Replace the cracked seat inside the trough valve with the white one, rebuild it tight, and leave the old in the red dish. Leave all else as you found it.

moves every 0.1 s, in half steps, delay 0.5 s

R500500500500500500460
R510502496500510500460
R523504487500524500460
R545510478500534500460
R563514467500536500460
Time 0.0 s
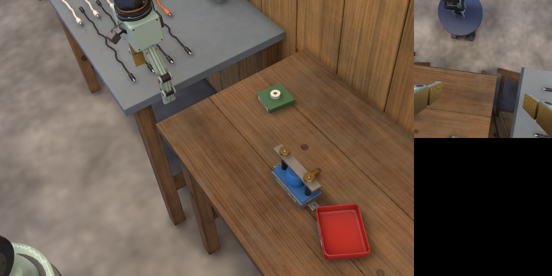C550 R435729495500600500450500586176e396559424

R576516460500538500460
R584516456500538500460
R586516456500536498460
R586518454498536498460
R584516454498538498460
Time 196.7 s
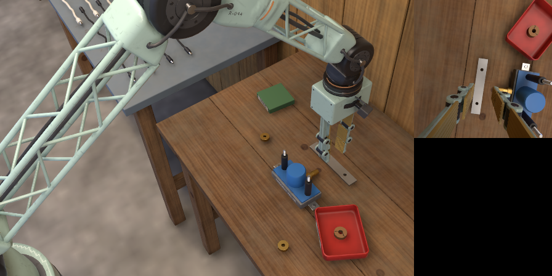C550 R555770455498600499415498448044e476609415

R500516500
R500530500
R500538500
R500528500
R500514500
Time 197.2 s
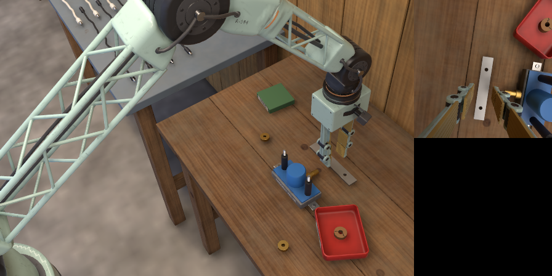C550 R555773455500600500415500448044e477610415

hold
hold
R500504500500500500490
R500504500500500500490
R500504500500500500490
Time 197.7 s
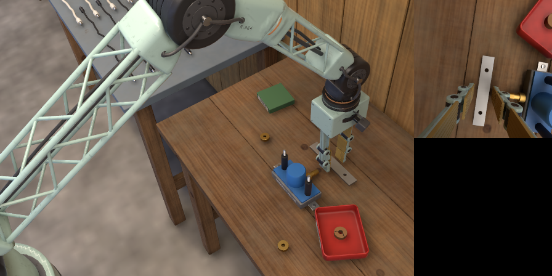C550 R555779455500600500415500448044e479613416

R500504500500500500483
hold
hold
hold
hold
R498492498
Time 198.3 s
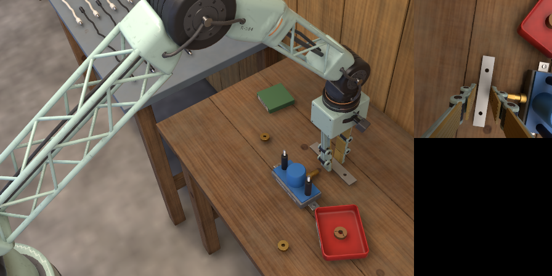C550 R555779455500600500415500448034e479614416

R498472498500500500490
R496442498
R492418494
R473410483
R448416468
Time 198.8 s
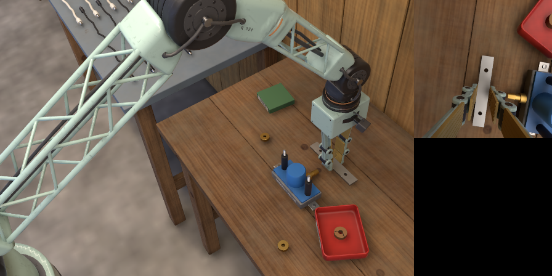C550 R555779455500600500415500448027e479613416

R428432457
R416444450
R416454450
R422460454
R438476463496502506500
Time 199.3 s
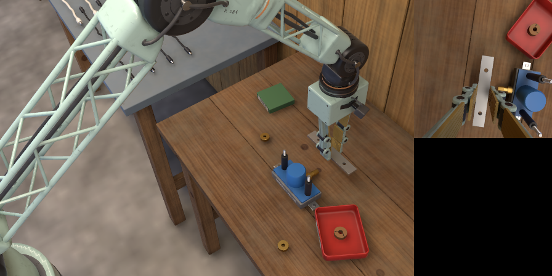C550 R550760451501600501415501448027e469598410

R461498476
R479512489
hold
hold
hold
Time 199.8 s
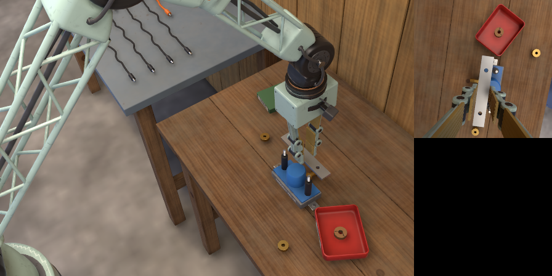C550 R529749439502600501414502449027e454580402

hold
R500502500
R500504500502502500500
hold
hold
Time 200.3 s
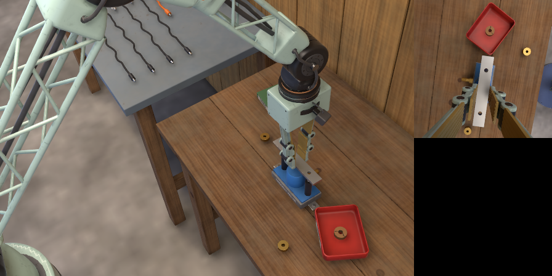C550 R527750438500600500414499449027e455580402

hold
R500508500
R500516502
R500524502
R500524500
R500524498500500498500
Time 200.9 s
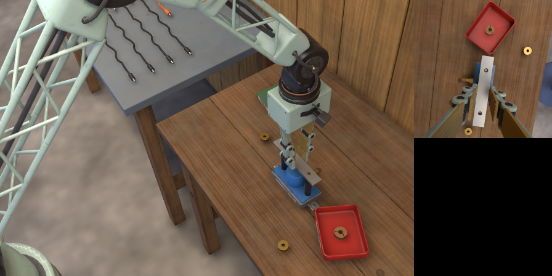C550 R527751438500600500414500449027e455580402

R500520500
R500512500
hold
hold
hold
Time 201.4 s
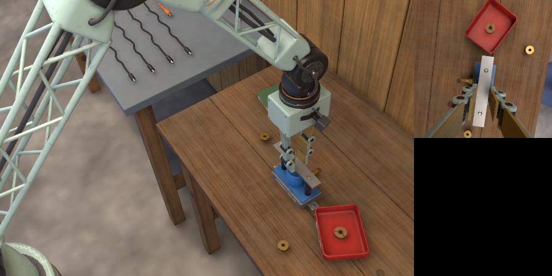C550 R527756438499600500414500449027e458583403

R500500500500500500517
hold
hold
hold
hold
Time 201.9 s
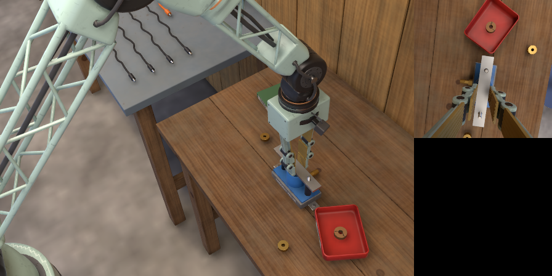C550 R527758438500600500414500449027e458584403

hold
R500490500500498500500
R500472502500490500500
R494458510500482500500
R489452527500474500500
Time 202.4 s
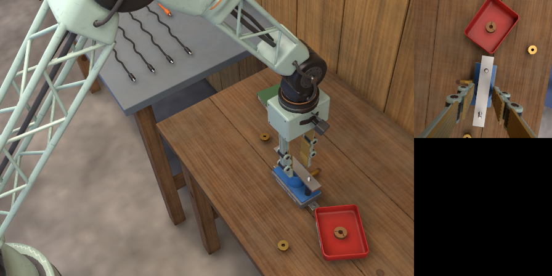C550 R527758438500600500414500449044e458584403

R480464549498468500500
R471486573498466502500
R466506590500466502500
R464516596500468500500
R462518594500468500500
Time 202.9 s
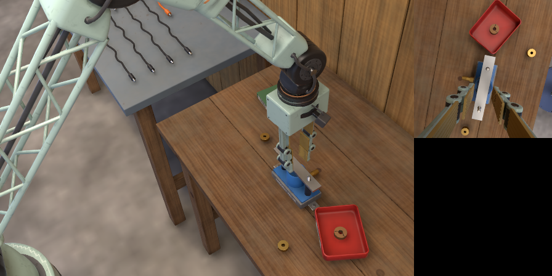C550 R526749442501600500422501437044e454580403

R462522596502466500500
R464530592502466502500
R466542586504468502500
R473560569504468500500
R484572541504468500500
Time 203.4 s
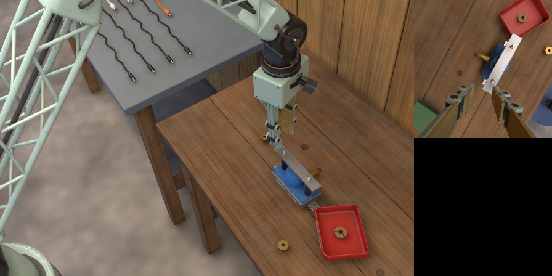C550 R517751465500600499445499417044e449582416

R491570518504470500500
R498556504504476500500
R500532500502486500500
R500512498502494500500
hold
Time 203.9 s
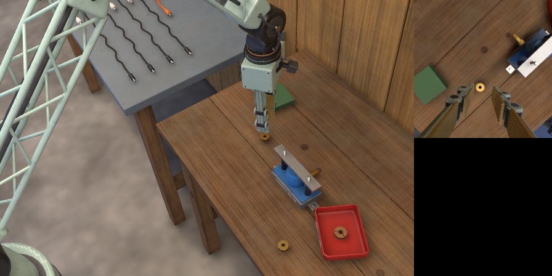C550 R510763482500600499469499405044e449592431

hold
hold
R498520500
R498538500
R498544502
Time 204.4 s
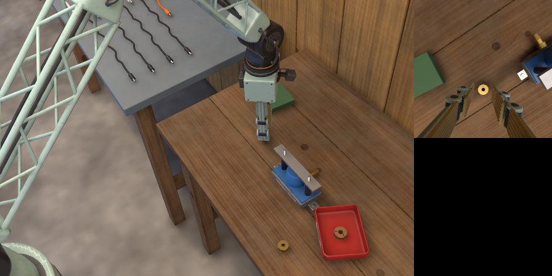C550 R510771482500600500481500402044e452596434

R500530502
R500514500
hold
hold
hold
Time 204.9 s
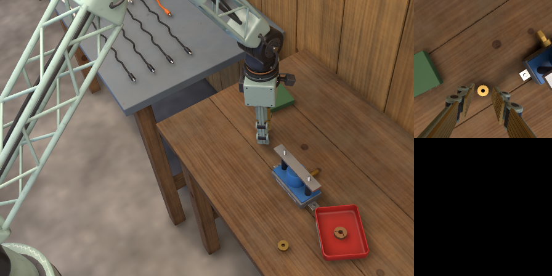C550 R509778483500600500481500402044e454600436

R500500500500500500476
hold
hold
hold
hold
hold
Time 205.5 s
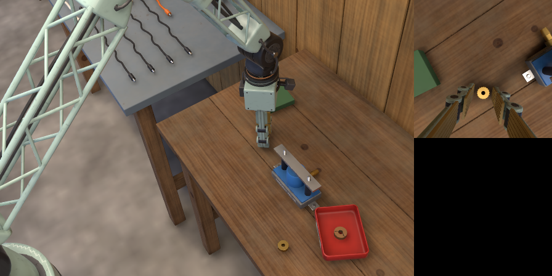C550 R509779482500600500481500402044e455601436

R500498500
R500482500500496500490
R500462498500492500500
R502438492500486500500
R507424480500482500500
R514420459498480502500
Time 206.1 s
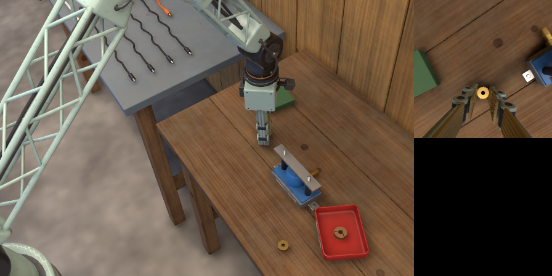C550 R509779482500600500481500402026e455601436

R521426439498482502500
R526440425498482502500
R526446417498480502500
R528450417498480500500
R526452419498480500500
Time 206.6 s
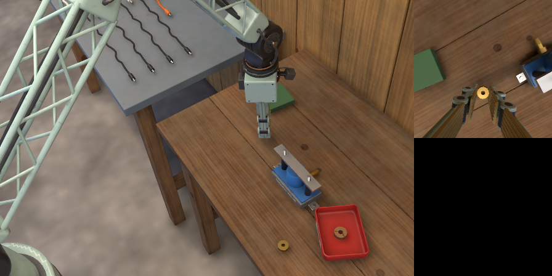C550 R510765480501600501492501400026e450590429

R523466429498480500500
R519486443496482500500
R514506465496484500500
R507520482496488500500
R504518494
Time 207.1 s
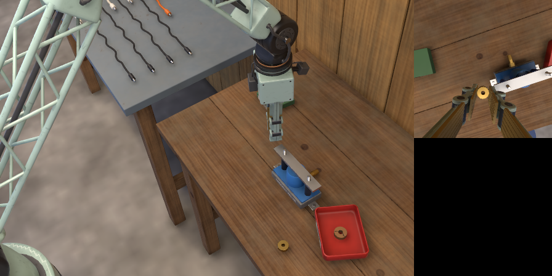C550 R518749458500600501512501401026e448580412

hold
hold
R500500502
hold
hold
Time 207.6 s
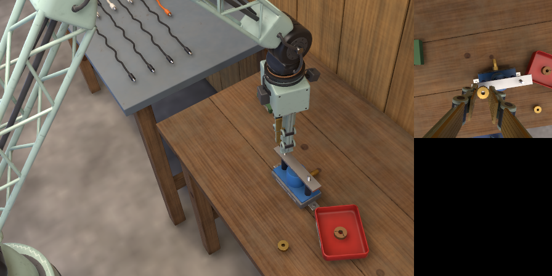C550 R521750449499600500524500403026e451580408

R500510500
R500520500
R500526500
R500522498
R500514498
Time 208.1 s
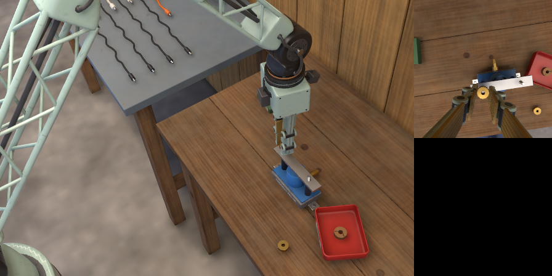C550 R521749449500600500524500403026e451579408

hold
R500502498
hold
R500502498500506500500
R500502498500534500500
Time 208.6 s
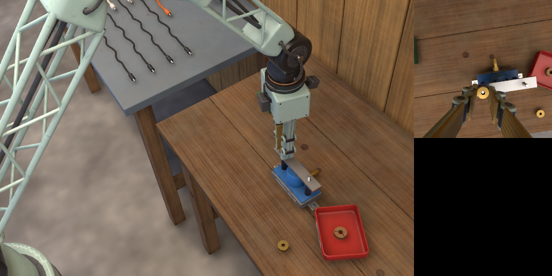C550 R521754449500600499524500403026e453582409

R500502498500566500500
R500502498500584500500
R500502498500588500500
R500502498500586500500
R500502498500586500500
R500502498500588500500
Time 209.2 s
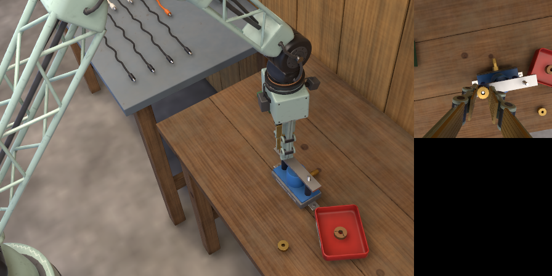C550 R521754449500600500500500400026e453582409

R500502498500588500500
R500502498500586500500
R500502496500586500500
R500502496500588500500
R500502496500588500500
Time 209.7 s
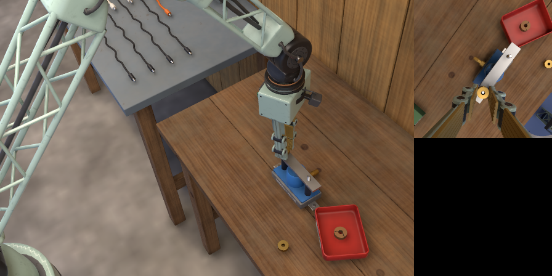C550 R521754449500600500435500424026e453582409

R500502498498588500500
R498502498498586500500
R498502498500586500500
R498502496500586500500
R498502496498588500500
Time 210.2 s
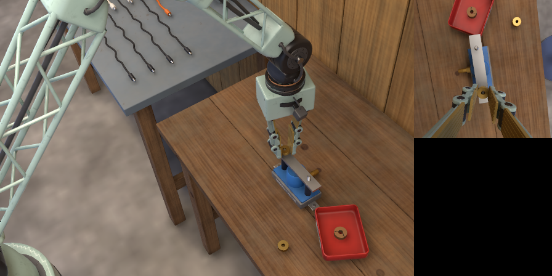C550 R521754449500600501400500500026e453582409

R498502498498588502500
R498502498500588500500
R498502498500586500500
R498502498500586500500
R498502498500588502500
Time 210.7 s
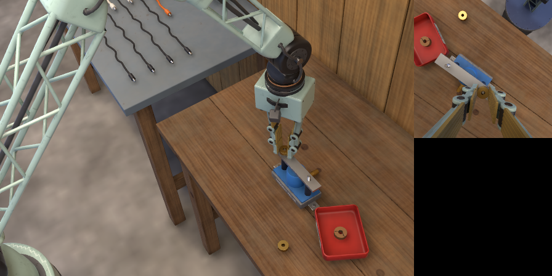C550 R521755449500600500429500570026e453582409

R498502498500588502500
R498502498500586502500
R498502498500586500500
R498502498500586500500
R498502498500588502500
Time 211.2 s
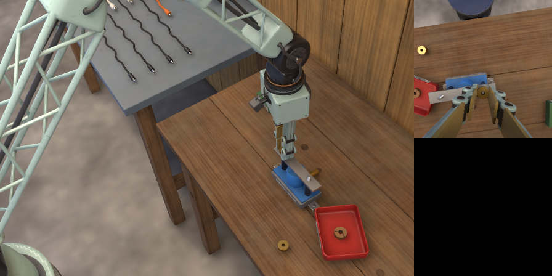C550 R521755449501600500500500600026e453582409

R498502498500588502500
R498502498500586500500
R498502500500586500500
R498502500500586500500
R498502500500586500500
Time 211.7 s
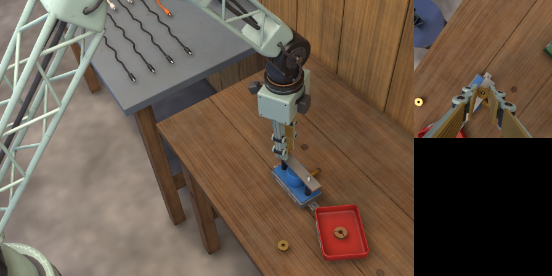C550 R521755449500600500564500576026e453582409

R498502500500588500500
R498502498500588500500
R498502500500586500500
R500502500500580500500
R500502500500552500500
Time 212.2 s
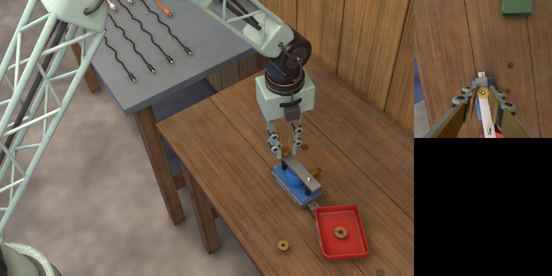C550 R521755449500600500600500501026e453582409

hold
hold
R500502500500500500500
R500500500
hold
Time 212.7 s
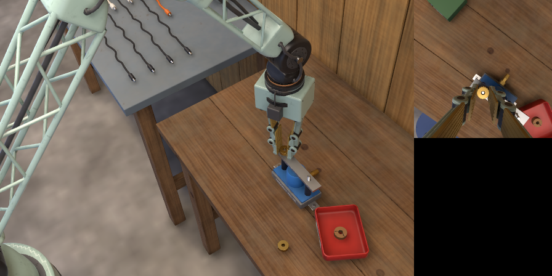C550 R521755449500600500579500438026e453582409

hold
hold
R500500500500500500510
R500500500500500500509
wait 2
R500500500500498500500
R500500500500472500500
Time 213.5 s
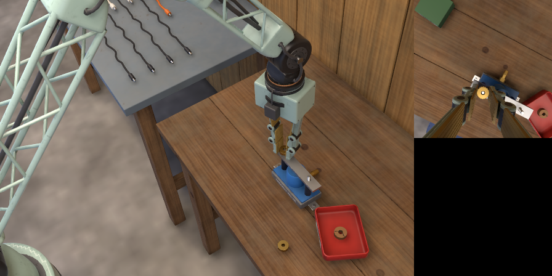C550 R521755449500600500576500435026e453582409

R500502500500442500500
R500502500500422500500
R500500500500418500500
R500500500500416500500
R500500500500416500500
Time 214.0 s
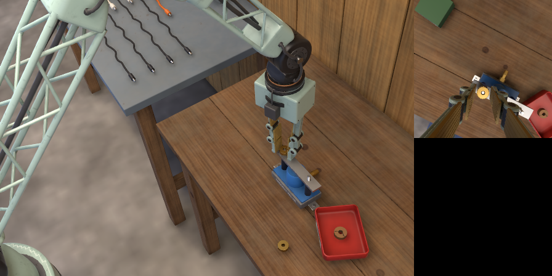C550 R521755449500600500581500441035e453582409

R500500500500416500500
R500500498500416500500
R500500498500416500500
R500500500500416500500
R498500500500416500500
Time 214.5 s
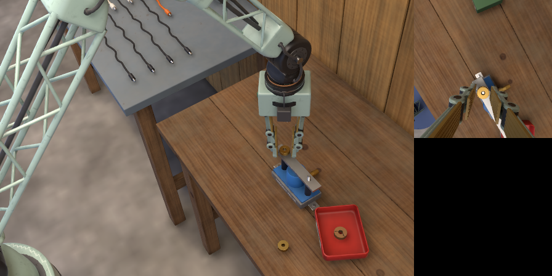C550 R521755449500600500600500503035e453582410

R498500500500416500500
R500500500500416500500
R500500500500416500500
R500500500500416500500
R500500500500416500500
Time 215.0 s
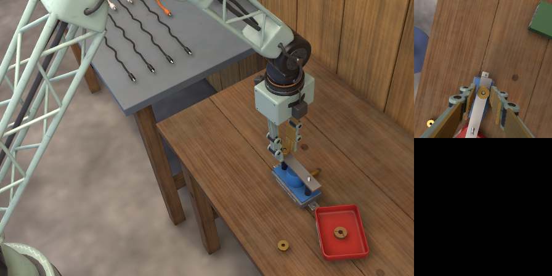C550 R521755449500600500564500577035e453582409

R500500500500416500500
R500500500500416500500
R500500500498416500500
R500500500498416500500
R500500500500416500500
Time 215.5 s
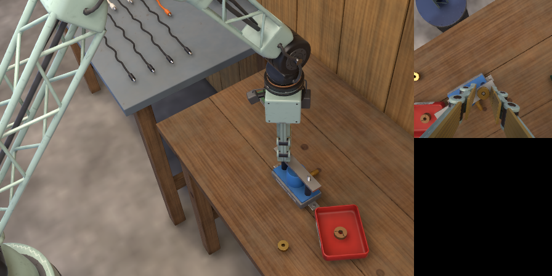C550 R521755449500600500492500600035e453582409

R500500500500416500500
R500498500500416500500
R500500502500418500500
R500500500500418500500
R500500500500416500500
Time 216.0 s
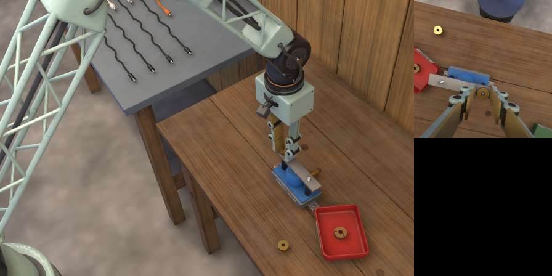C550 R521755449500600500430500571035e453582409

R500500500500416500500
R500500500500416500500
R500500500500416500500
R500500500500416500500
R500500500500416500500
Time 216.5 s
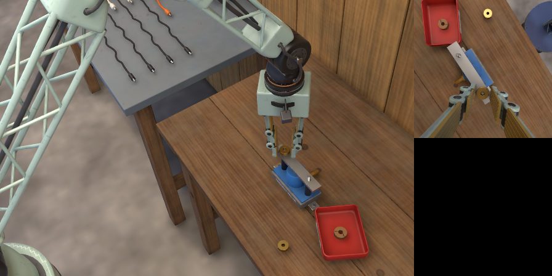C550 R521755449500600500400500495035e453582409

R500500500500416500500
R500500500500416500500
R500500500500416500500
R500500500500416500500
R500500500500422500500
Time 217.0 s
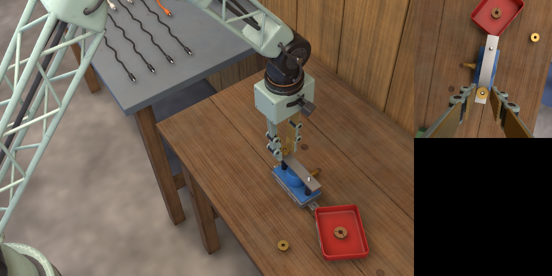C550 R521755449500600500432500427035e453582409

R500500500500450500500
hold
hold
hold
R500500500500500500483
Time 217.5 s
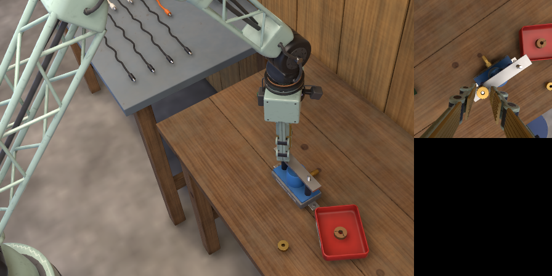C550 R521755449500600500494500400035e453582409

hold
hold
hold
hold
hold
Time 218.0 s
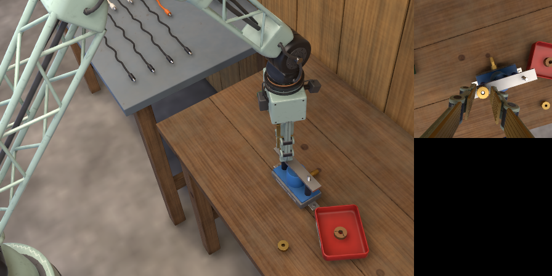C550 R521755449500600500509500400034e453582409

R500500498500520500500
R500500498500552500500
R500500498500576500500
R500500498500584500500
R500500498500584500500
R500500498500584500500
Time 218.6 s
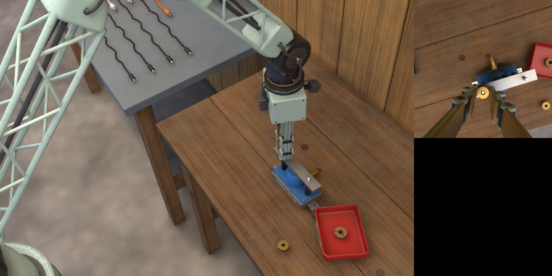C550 R521755449500600500504500400026e453582409

R500500498500586500500
R500500498500586500500
R500500496500586500500
R500500496500586500500
R500500496500586500500
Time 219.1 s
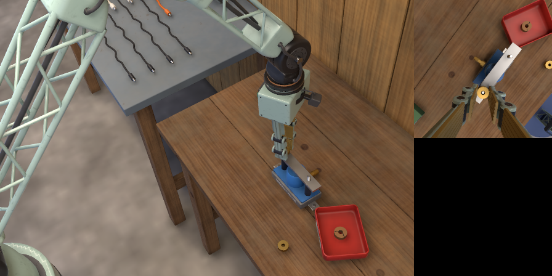C550 R521755449500600500431500427026e453582410

R500500496500586500500
R498500496498584500500
R498500496498584500500
R498500496498586500500
R498500496500586500500
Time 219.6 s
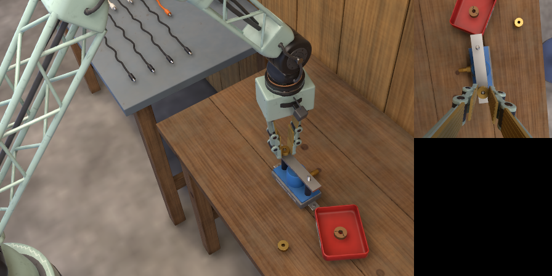C550 R521755449500600500400500496026e453582409

R498500496500586500500
R498500496500586500500
R498500496500586502500
R498500498500584502500
R498500498500584502500
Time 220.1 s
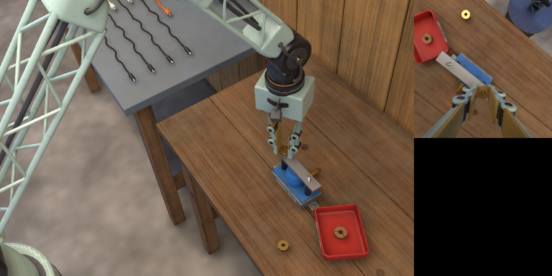C550 R521755449501600500426500567026e453582409

R498500498500586500500
R498500498500586502500
R498500498500586502500
R498500498500586502500
R496500498500586500500
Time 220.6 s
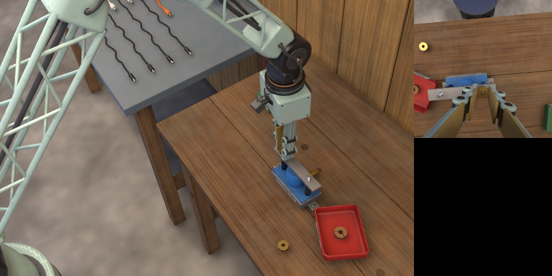C550 R521755449500600500485500599026e453582409

R498500498500584500500
R498500500500584500500
R498500500500586500500
R498500500500586500500
R498500500500584500500
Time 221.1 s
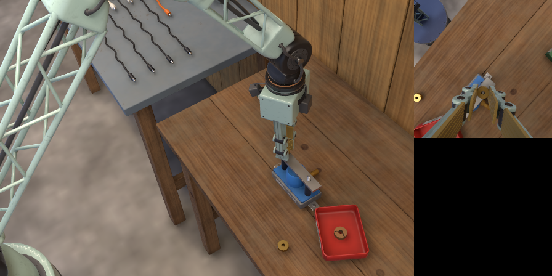C550 R521755449500600500565500576026e453582409

R498500500500584500500
R498500500500584500500
R498500500500584500500
R500500500500584500500
R500500500500582500500
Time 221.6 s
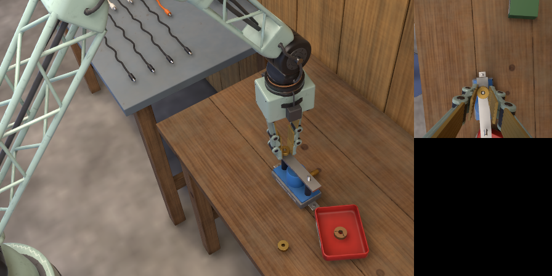C550 R521755449500600500599500517026e453582409

R500500500500556500500
R500500500500524500500
hold
hold
R500500500500500500510
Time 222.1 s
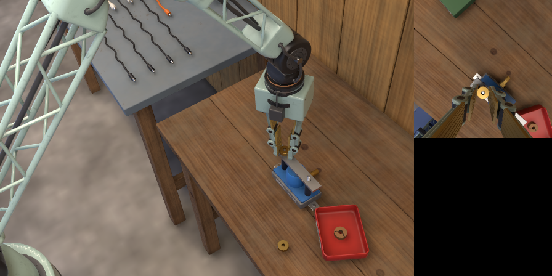C550 R521755449500600500583500444026e453582410

R500500500500500500509
hold
hold
R500500500500498500500
R500500500500472500500
R500500500500438500500
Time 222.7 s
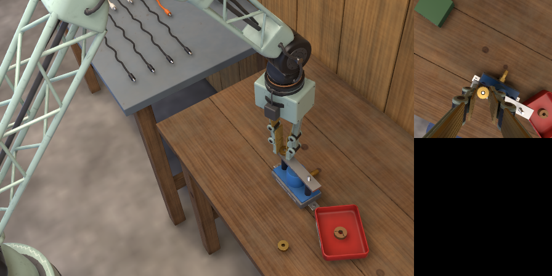C550 R521755449500600500576500435034e453582410

R500500500500420500500
R500500500500416500500
R500500500500416500500
R500500500500416500500
R500498500500416500500
